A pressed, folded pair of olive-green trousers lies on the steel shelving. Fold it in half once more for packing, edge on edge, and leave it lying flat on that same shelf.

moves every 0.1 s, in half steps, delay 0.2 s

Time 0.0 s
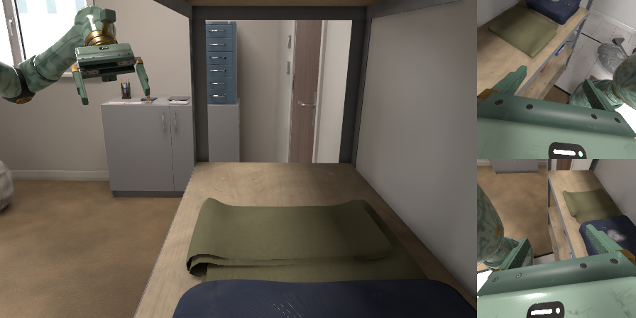C518 R439517299526557578595472489110e388540228 L438525427538562432410510458110e356525481

hold
R500504500e496498493 L500504500
R500514500e490494480 L500512500e506520497
R501526499e487498474 L500524500e509538495
R501536499e490510474 L501536499e507550493
R500546500e488520475 L501548499e506556492
R500554500e485524478 L501554501e505560490
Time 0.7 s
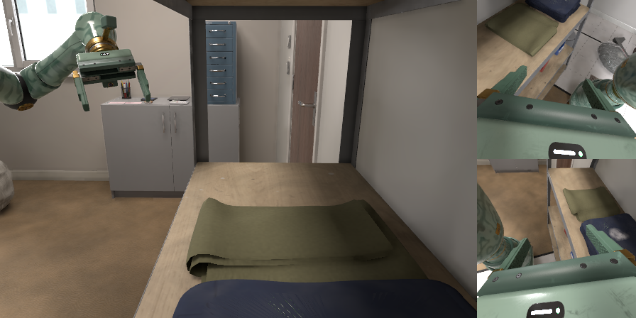C518 R440522299526558578595472489110e386540225 L439529427538562432410510458110e357529480

R500552500501500501500e489526483 L500550500501500501500e505556490
R500548500e492528485 L499548499e503552492
R500540500500500500500e499528487 L500540500e505548493
R500538500e501528489 L500538500e505548493
R500540500e499528490 L500540500e502546493
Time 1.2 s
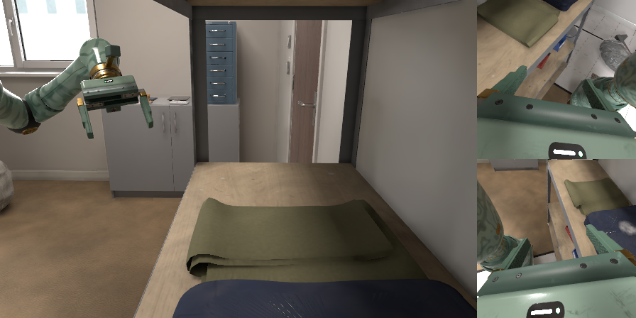C518 R440536299525557578596473489110e382547219 L439543427538563432409509458110e358545478

R499540499e498528489 L500540500e502546493
R499540499e501530489 L499538501499500501500e503548492
R500540500e501530489 L500540500e503550492
R499540501e499530490 L500540500e503548492
R497540500e498530491 L497540500e502548490
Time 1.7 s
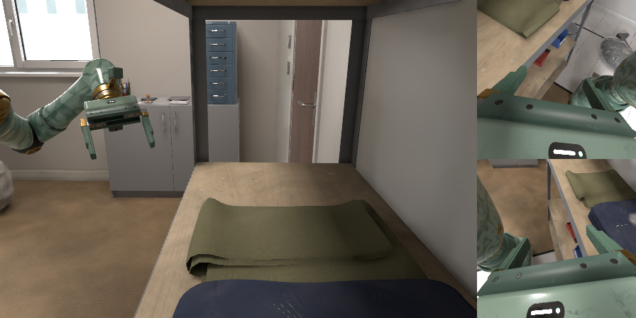C518 R440547299525557578596473489110e382555216 L439554427538563432410509458110e359558476

R497540500e498528491 L497538500e500546492
R499536501e498524489 L499536499e503544492
R499526499e495504483 L497528500500500497500e505542493
R499514499e488480481 L497516500e504532496
Re491480490 L497504500e504514499
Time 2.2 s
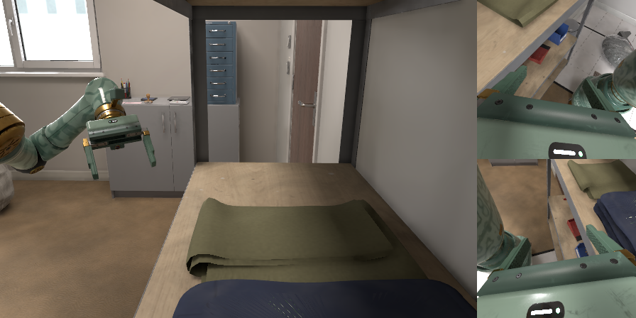C518 R440558299525557578596473489110e381562213 L439565427538562432410509458110e360571474

hold
hold
hold
hold
L509502489493502495497
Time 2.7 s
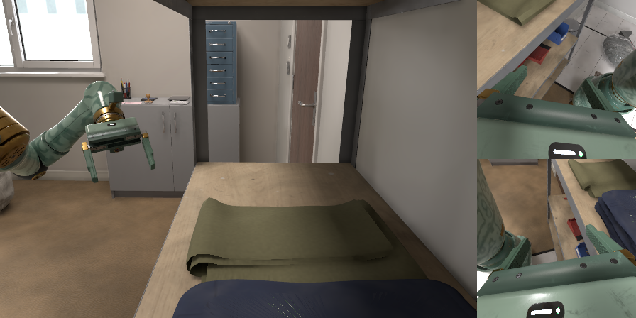C518 R440559299525557578596473489110e380559211 L438566427538562432410510458110e360575473

L521504473488504490491
L536508456484504485500
L545508443478506482494
L553504433475510482500
L557502429478514485495
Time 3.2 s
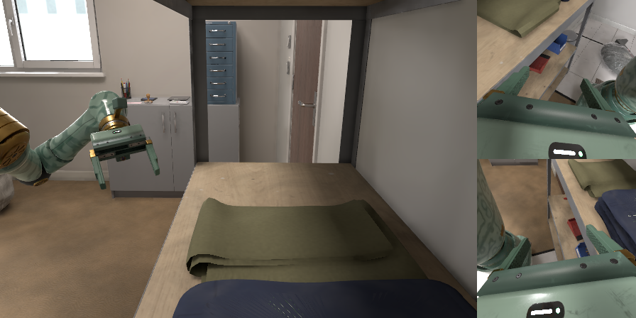C518 R440559299525557578596473489110e380559211 L444567420541552425409513460095e362579472

L560498426482516486500
L560494426486518488494
L560490429495518491500
L557488432500518494494e605462520
L552484439506516495500e604444519
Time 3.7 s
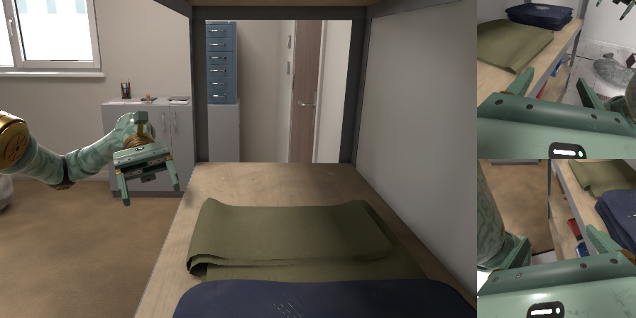C518 R440559299525557578596473489110e380559211 L460567400533533412406519472084e380582473

L549480447513514494500e601440510
L545478454517512495494e601472486
L543476455521512497500e608494464
L542476454527510500495e613488454
L537476455530508503500
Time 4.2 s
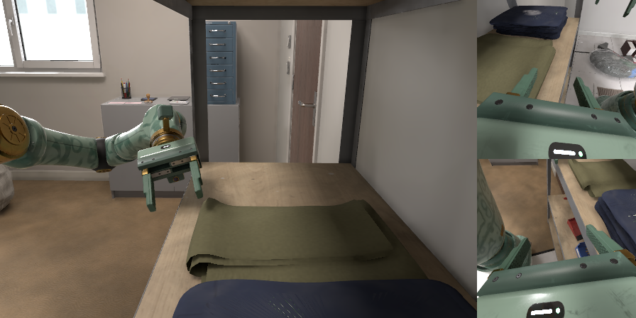C518 R440559299525557578596473489110e380559211 L472562386522540411404524487072e408571476

L532478460530506503497
L524482470524504503500
L517486480517502501500
hold
hold
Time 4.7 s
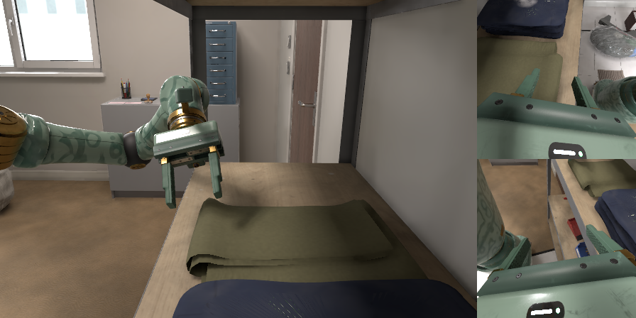C518 R440559299525557578596473489110e380559211 L482557374514563423403524501064e434564463

hold
hold
L503520500501500504500
L507540499500500508500
L510548499498500510500
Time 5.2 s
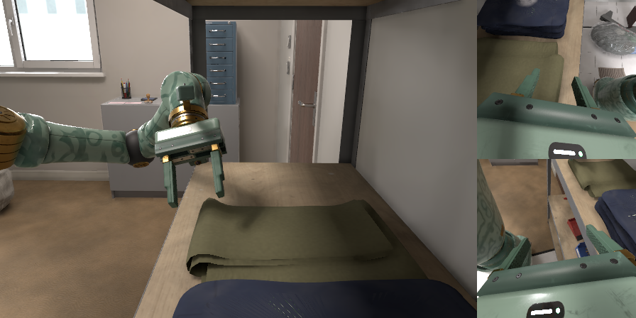C518 R440559299525557578596473489110e380559211 L483557373514564425403524502064e437562462

L508548500500500508500
L503538500
L500528500
L499524501
L499520501
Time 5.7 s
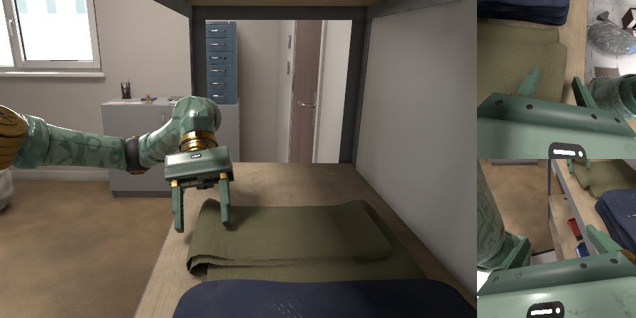C518 R440559299525557578596473489110e380559211 L485568373510565425401517502064e435566461

L499514501
hold
hold
L503508500501500504488
L508508500501500504477
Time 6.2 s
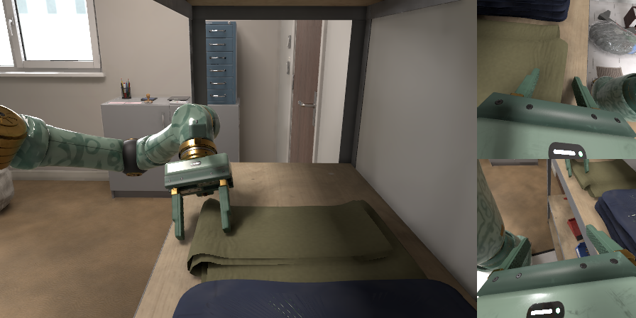C518 R439559299525557578596473489110e380559211 L485571373511564424402519502065e434568462

R500500500499500499500 L511510501
L510512499503500506490
L513512499504498504490
L514512498504500504490
L516510496503500503490
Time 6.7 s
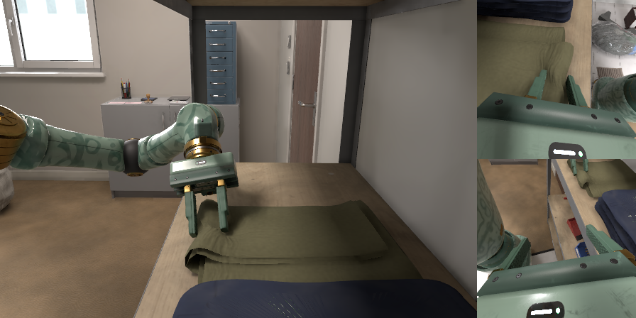C518 R439559299526558578595472489110e380559211 L487570373511564424402519502038e435568461

L516510496501500504490
L514510498501500504490
L511510498503500503490
L509510498503500503490
L504508499503500503490
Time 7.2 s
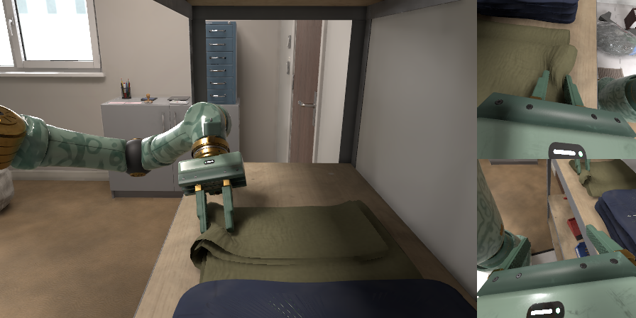C518 R439559299526558578595472489110e380560211 L491570373511564424402518501028e437567459

L504494499503500500490
L507476499504500499490
L513450499503500494490
L521430500503500492490
L531426499502498490493
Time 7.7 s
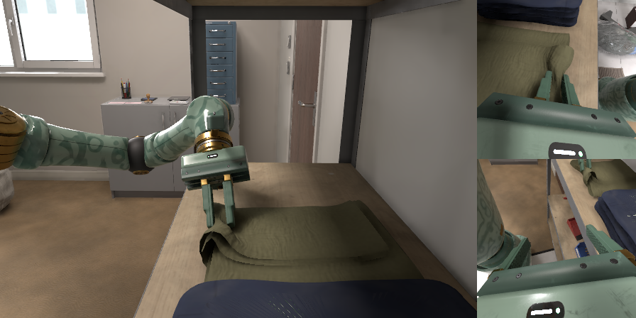C518 R440559299526558578595472489110e380559211 L492566373511565425402519502016e439566459

L541430498502498490494
L551436500502500490500
L559444500502500490500
L568454500502498490500
L571464500503498489500
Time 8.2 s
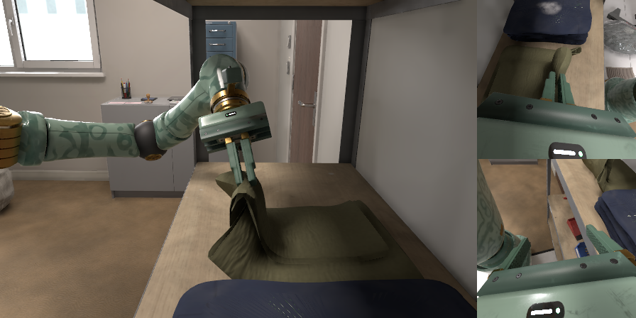C518 R440559299526558578595472489110e380559211 L503548373517565426404527502008e447554453

L565476500502500490500
L555486501500500492500
L533494500500498494500
L511496501
hold
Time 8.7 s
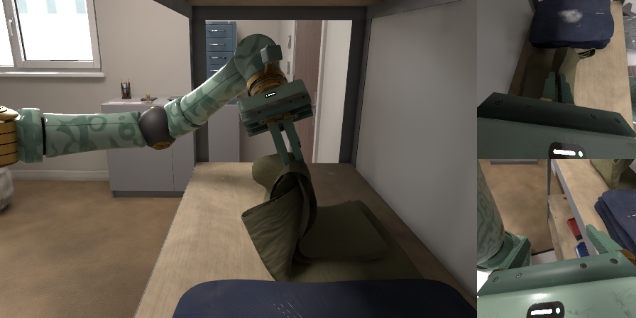C518 R440559299526558578595472489110e380559211 L520541372522565427406534502007e454545443

hold
hold
hold
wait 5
L524502500502498490500
L551506500505496482500
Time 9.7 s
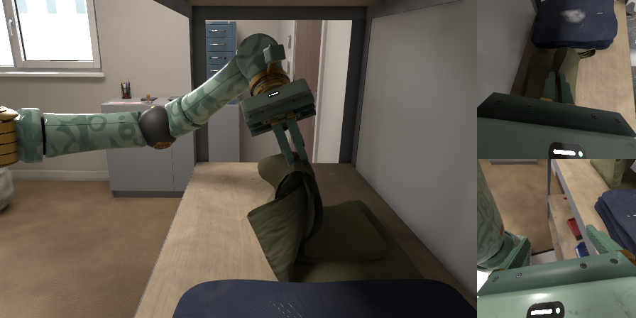C518 R440559299526558578595472489110e380559211 L521541372523565428406535502007e455544443

L568516500508496479500
L574526501510496475500e514508465
L569536499510494472500
L564542499508494473500
L551540500508494476500
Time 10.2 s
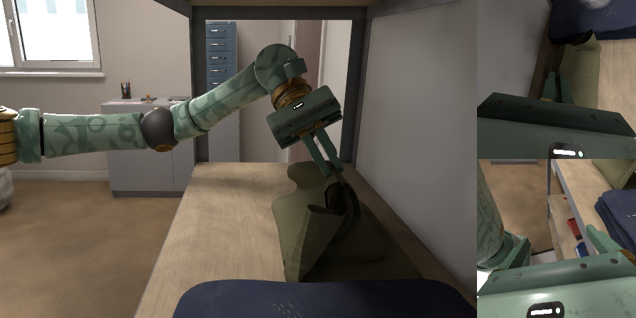C518 R440559299526558578595472489110e380559211 L535544372535564431413549501007e457544437

L537534502507494480500
L517518501
L506506500502498496500
hold
hold
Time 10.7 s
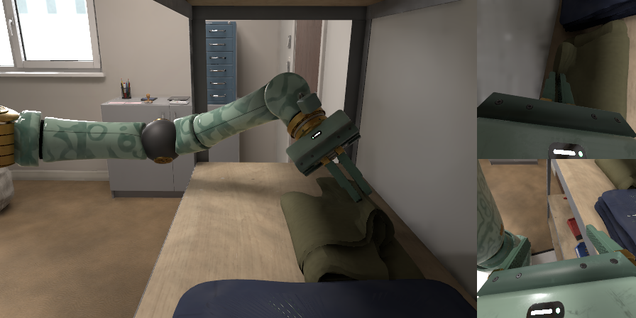C518 R440559299526558578595472489110e380559211 L547554372549560437423564501007e458549433

L499498501
hold
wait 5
L516508499502500496500
L533518500503498494500
L540530499503496494500
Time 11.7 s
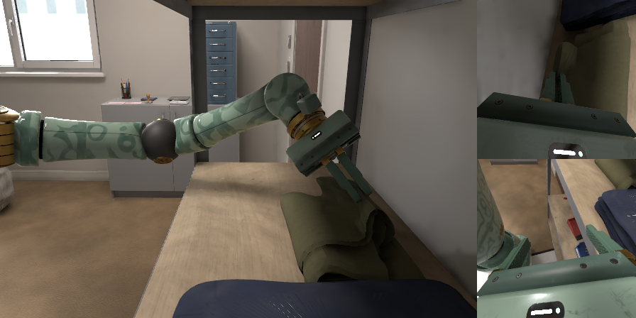C518 R440559299526558578595472489110e380559211 L547554372549560438423564501007e458549433

L537534499505494493500
L527534500506496495500
L517528501504496496513
L514514501
L514500501501498499513
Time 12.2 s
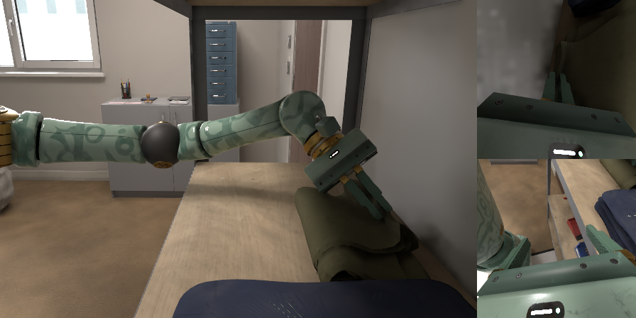C518 R439559299526558578595472489110e380559211 L556561371554560441426567501007e460550426

L510490499
L507488499500500503504
L504476502498502504500
L494462500495504510507
L479444500491506517500
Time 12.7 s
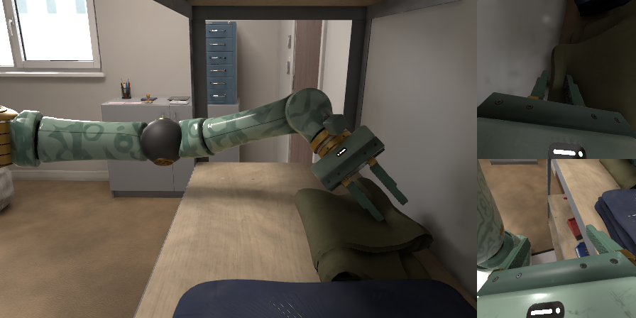C518 R440559299526558578595472489110e380559211 L559559371554560442426567501033e462547423

L462432502488508522506
R499498501 L439444501486508523500
L418464502488508522507
L405482503489506518500e479544578
L401488501491506514506
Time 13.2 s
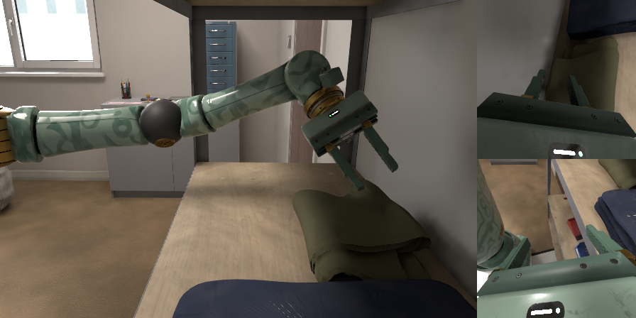C518 R440559299526558578595472489110e380559211 L549545372540563433416554500052e462537423

L401494501492506512500
L401496501494506511507
L400498500495504510500
L401498501495504510506
L401498501495504507500
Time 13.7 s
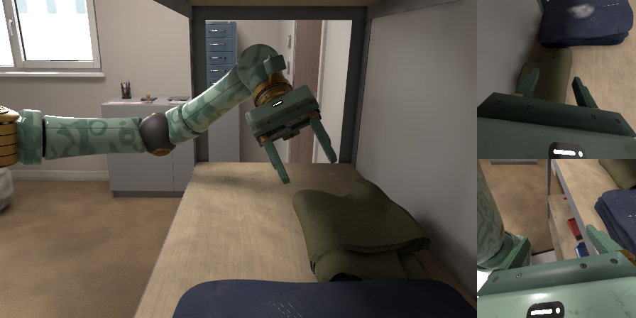C518 R440559299526558578595472489110e380559211 L523543372530562427410544500065e455548442

L404498501495504507504e468526540
L416498500
L436498498498502504500
L463498498498502504500
hold
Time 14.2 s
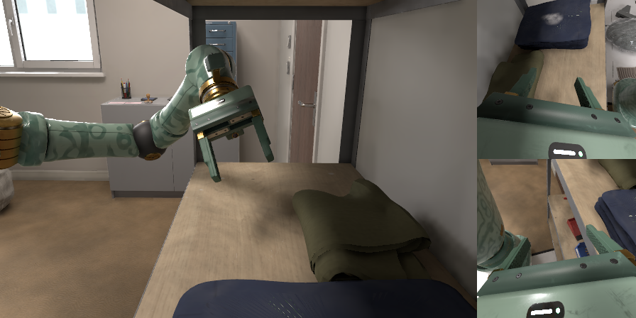C518 R440559299526558578595472489110e380559211 L499543373525561425408539501075e446555455

L497500500
hold
hold
hold
hold
